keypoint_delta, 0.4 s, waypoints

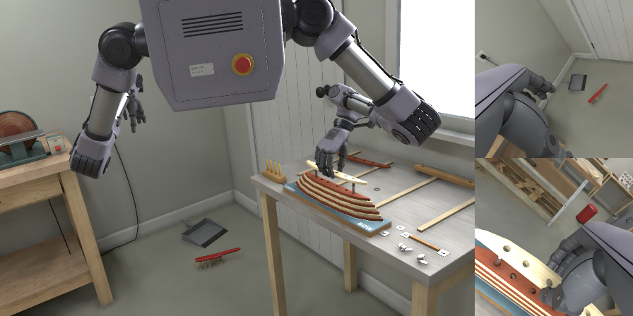R 243 535 1158, -2 100 -1, -81 -3 -58, 23, tips 15 27 124, 22 65 125, 5 64 125, -12 63 122, -31 60 109. L -414 368 1404, 0 100 1, -1 1 -100, 96, tips 15 12 123, 26 -105 124, 5 -106 125, -16 -106 122, -39 -100 104. Base. Camera 661, -5 36 93, 99 13 0

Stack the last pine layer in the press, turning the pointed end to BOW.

R503503501484500489508500507t505542480i498477491m500484493r501493498l500500500 L500500500t500500500l500500500 B500500500
